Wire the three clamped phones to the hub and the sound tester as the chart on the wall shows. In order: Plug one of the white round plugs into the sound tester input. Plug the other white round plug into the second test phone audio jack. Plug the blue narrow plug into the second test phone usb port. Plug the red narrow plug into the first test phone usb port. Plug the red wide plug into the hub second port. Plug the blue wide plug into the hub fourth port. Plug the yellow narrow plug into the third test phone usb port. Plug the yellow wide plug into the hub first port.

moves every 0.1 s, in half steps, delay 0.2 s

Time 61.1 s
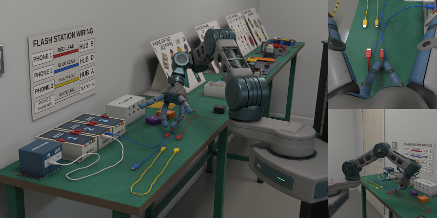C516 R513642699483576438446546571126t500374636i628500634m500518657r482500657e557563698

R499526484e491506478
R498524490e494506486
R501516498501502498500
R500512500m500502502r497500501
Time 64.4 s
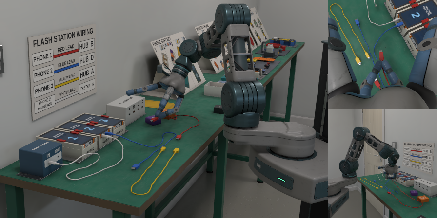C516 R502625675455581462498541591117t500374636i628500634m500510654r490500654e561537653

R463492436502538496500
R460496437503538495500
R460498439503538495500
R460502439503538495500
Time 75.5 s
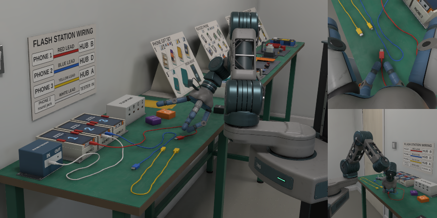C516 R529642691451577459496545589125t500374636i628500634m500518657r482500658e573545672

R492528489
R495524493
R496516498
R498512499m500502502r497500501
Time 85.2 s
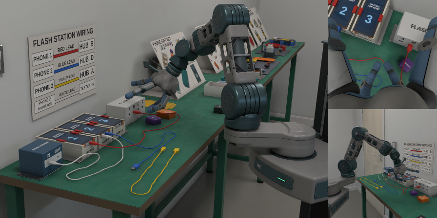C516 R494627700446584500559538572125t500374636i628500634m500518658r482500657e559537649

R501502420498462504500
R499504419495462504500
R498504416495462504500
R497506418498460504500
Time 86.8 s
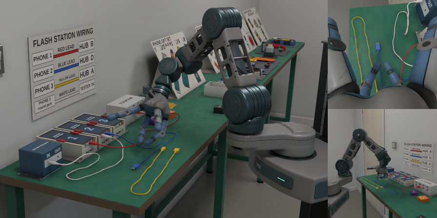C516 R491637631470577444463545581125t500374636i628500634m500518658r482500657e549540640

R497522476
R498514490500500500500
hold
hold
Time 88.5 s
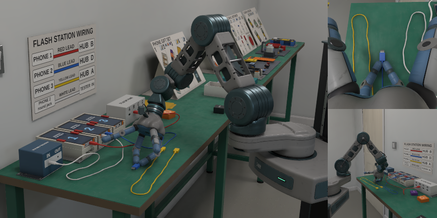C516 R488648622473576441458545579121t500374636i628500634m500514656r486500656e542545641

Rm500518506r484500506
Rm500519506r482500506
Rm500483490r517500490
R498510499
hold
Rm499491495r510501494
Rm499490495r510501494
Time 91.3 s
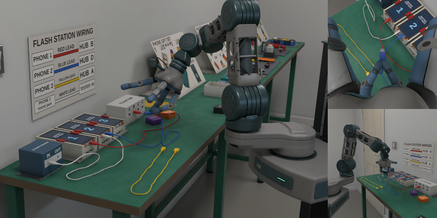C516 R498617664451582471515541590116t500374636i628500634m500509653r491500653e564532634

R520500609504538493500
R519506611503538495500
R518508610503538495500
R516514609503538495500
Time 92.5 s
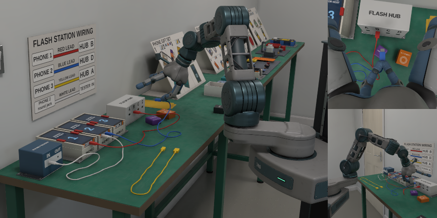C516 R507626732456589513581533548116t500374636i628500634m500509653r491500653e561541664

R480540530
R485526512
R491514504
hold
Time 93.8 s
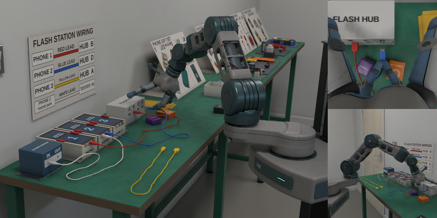C516 R499639745459589518586532540116t500374636i628500634m500509653r491500653e555550676

R483498507
R486498506
R489498503501500503500
R489498503
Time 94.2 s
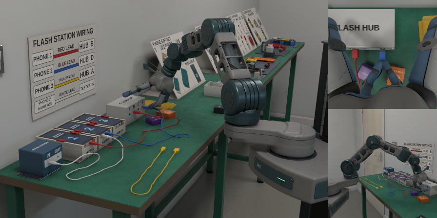C516 R495639747459589518586532540116t500374636i628500634m500509653r491500653e552552678

hold
hold
hold
R487498503
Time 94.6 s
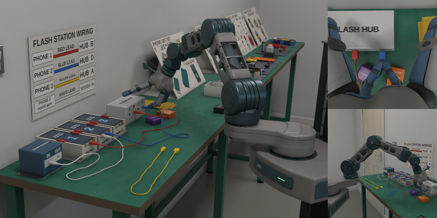C516 R494639748458589518586532540117t500374636i628500634m500509653r491500653e552552679

R484498505
R481498506
R478498507
R479498505
hold
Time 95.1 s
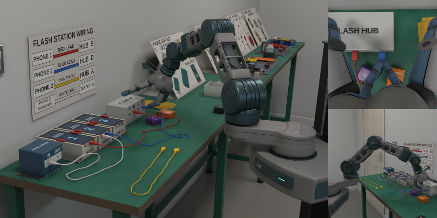C516 R493638748458589518586532540117t500374636i628500634m500509654r490500653e552553679

R487498503
R490500502
R496500498
R502502496
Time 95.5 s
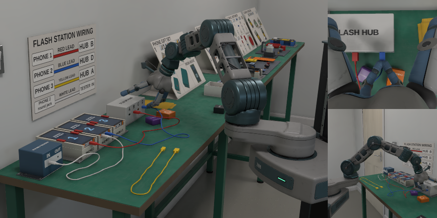C516 R493638748459589517586532539117t500374636i628500634m500510654r490500653e551553680

hold
hold
hold
Rm500508500r492500500
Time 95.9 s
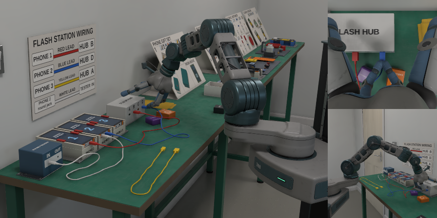C516 R493639748458589518586533540117t500374636i628500634m500509654r490500653e552552679

hold
Rm500508500r492500500
Rm500508499r490500501
Rm500506502r495500502
Rm500502503r499500503
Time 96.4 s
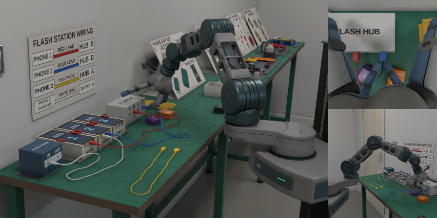C516 R493639748458589518586533540124t500374636i628500634m500517653r483500653e552552679

Rm500497502r504500502
Rm500496502r503500502
Rm500498502
hold
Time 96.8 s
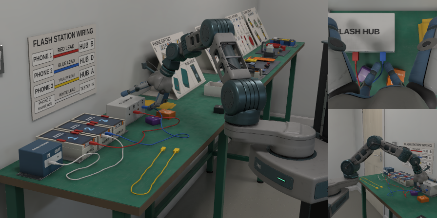C516 R493639748458589518586533540126t500374636i628500634m500519655r481500656e552552679

Rr500500501
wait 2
R507488495500502500500
R513476489500504500500e506488476
R522462471502510501500
R526456453502518501500
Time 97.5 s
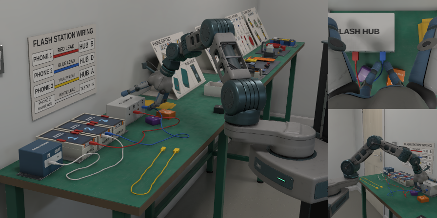C516 R494637747458589518586533539125t500374636i628500634m500518657r482500657e553551677

R531462435501528503500
R529474422503536504500
R523486415503538504500
R518492413503538504500
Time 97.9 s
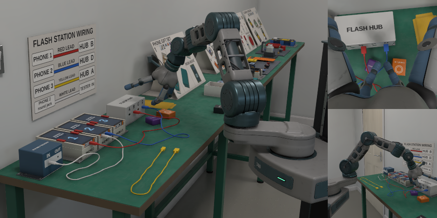C516 R499630739459588524589534529125t500374636i628500634m500518657r482500657e555544665

R514496415504538502500
R513498414504538502500
R509500412504536502500
R509502412504536502500
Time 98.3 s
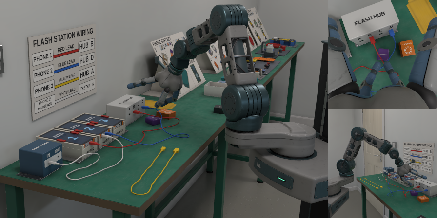C516 R503628722464586537593537505125t500374636i628500634m500518657r482500657e557537643

R506504413504538500500
R505506412506538501500
R501506411506538501500
R501508411505538498500
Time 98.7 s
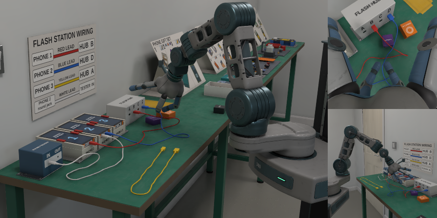C516 R505628704473584548590539481125t500374636i628500634m500518657r482500657e558534624

R501510411505538498500
R498510416505538498500e481524441
R496508433505530498500e488544440
R497506449505522498500
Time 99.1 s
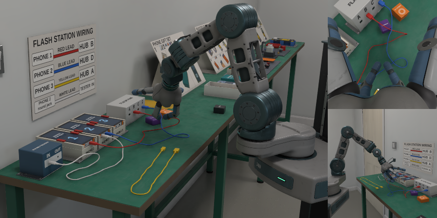C516 R506629686487581556581541459125t500374636i628500634m500518657r482500657e557534611

R500506462503518499500
R499508466503516499500e519582467
R500512455504518500500e515594467
R500516435505526498500e495596461
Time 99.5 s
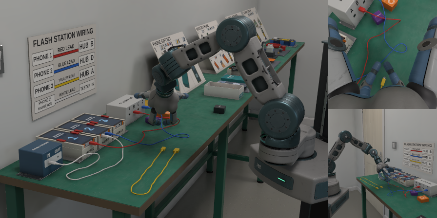C516 R506630675498580560573543446125t500374636i628500634m500518657r482500657e556543601

R495522423505532498500e473590457
R494530416505532498500e458580454
R498534425505526498500e463568458
R498534443504516497500e476554468
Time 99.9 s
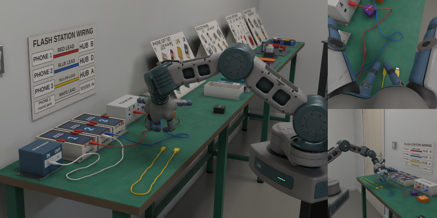C516 R506634663509578561562544435125t500374636i628500634m500518657r482500657e556562594

R499528463e486540479
R498520481501502498500e492526489
R497510492e498516495
hold
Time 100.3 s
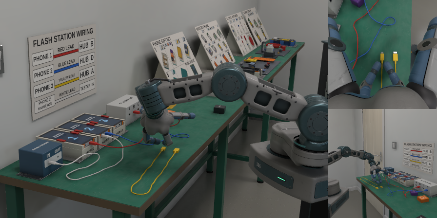C516 R507640651517577562554545429125t500374636i628500634m500518657r482500657e551574587

hold
hold
hold
R500506504
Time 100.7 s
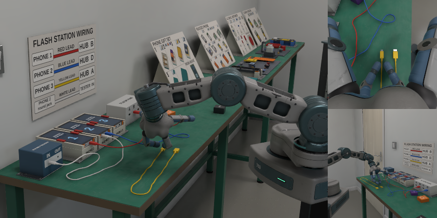C516 R506642650517577562554545429125t500374636i628500634m500518657r482500657e550576586

R502512510
R503522517
R503528517
R502528514
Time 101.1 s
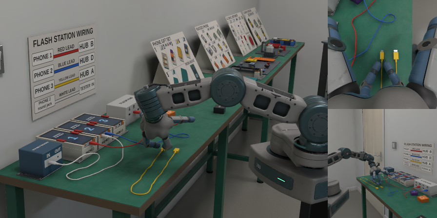C516 R507643651518577562554545429125t500374636i628500634m500518657r482500657e550577587

R501522507
R501516503
R499514502m500502501r498500501
R499512502500500500500m500505503r495500503
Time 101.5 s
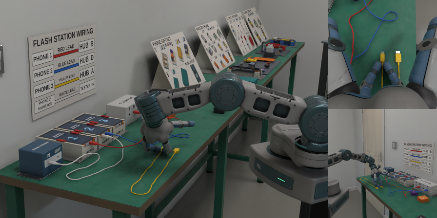C516 R507648653517577562553545429123t500374636i628500634m500516656r484500656e550580588

Rm500509505r491500505
Rm500512505r489500505
Rm500515506r486500506
Rm500519506r482500506
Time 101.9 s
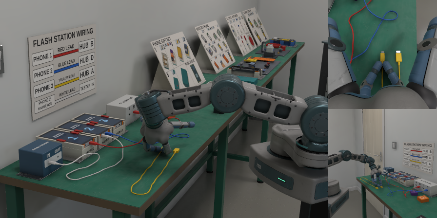C516 R507648653517577562553546429121t500374636i628500634m500514656r486500656e551582588

Rm500483490r517500490
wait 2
Rm500490494r509501495
Rr509501495
Rr509501495
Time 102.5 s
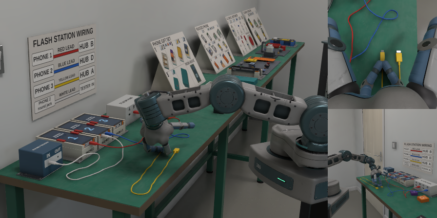C516 R507649653517577562553546429117t500374636i628500634m500509653r491500653e550582588

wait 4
R501494503500496500500
R501484503498490499500
R500468504497482501500e534486504
R499458506496472500500e550486508
R497456510495466502500e560484515
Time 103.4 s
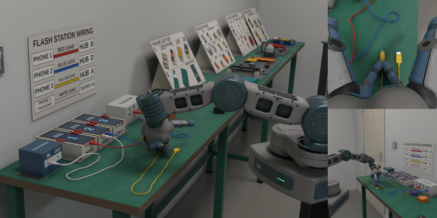C516 R507647654515577562557545431117t500374636i628500634m500509653r491500653e552581589

R495458513495464502500e563478521
R494462517496462500500e563476526
R492466520496462500500e556474531
R487470525496462500500e551470535
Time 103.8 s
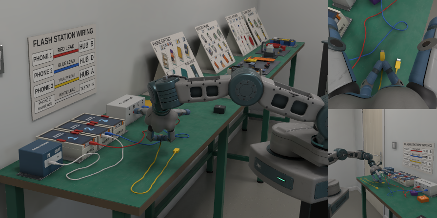C516 R505638656499579561572543445117t500374636i628500634m500509653r491500653e564577591

R483472529496462500500e541444534
R483478534494462499500e531424532
R481484533494462499500e522426527
R481490533494462499500e515446528
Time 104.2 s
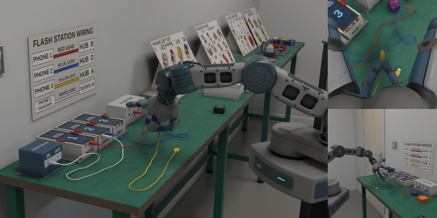C516 R502632661484581556585541466117t500374636i628500634m500509653r491500653e574570598

R478494534494462499500e508464529
R477498536494464499500e501476530
R475502535494464499500e492486532
R475506535495462497500e485490533
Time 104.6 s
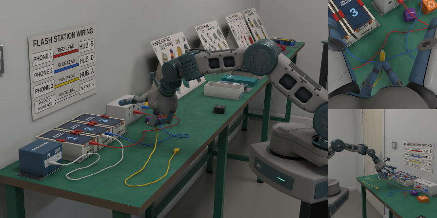C516 R497630669470584545592538491117t500374636i628500634m500509653r491500653e576557605

R474508534495460497500e477494536
R472512533495460497500e471500539
R470514532495462497500e468506540
R471516530496464498500e465512543
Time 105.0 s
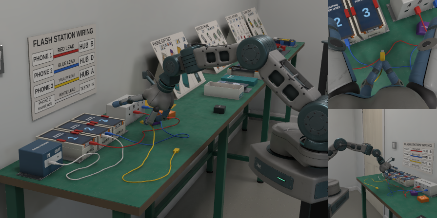C516 R492631674462586535593536513117t500374636i628500634m500509653r491500653e574556610

R470520527496466498500e462514543
R470522523496472498500e459510540
R472520519498480499500e463510533
R480518512498490499500e477510519
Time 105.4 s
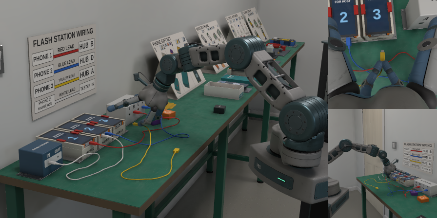C516 R486635680457588522587534535117t500374636i628500634m500509653r491500653e566558618

R489510508
R495502504
hold
hold
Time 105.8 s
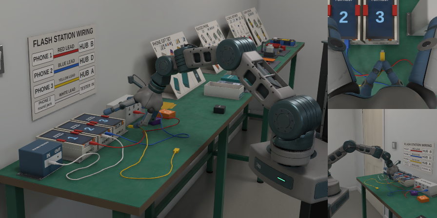C516 R482638682457588519585533540117t500374636i628500634m500509653r491500653e561560623

hold
R495502502
R487502504
R478502509
R471500512
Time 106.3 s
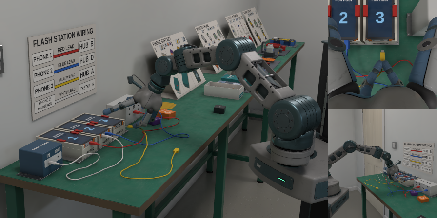C516 R481638682457588519585533540117t500374636i628500634m500509653r491500653e560560623

R471500512
R474498511
R480498508
R486496506500500500500
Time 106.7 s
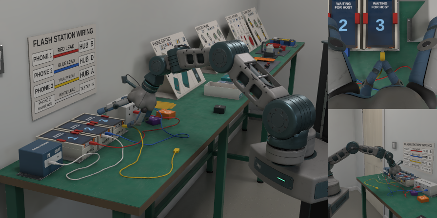C516 R476638685457588519585533540117t500374636i628500634m500509653r491500653e556562625

R486496506
hold
hold
R492500503
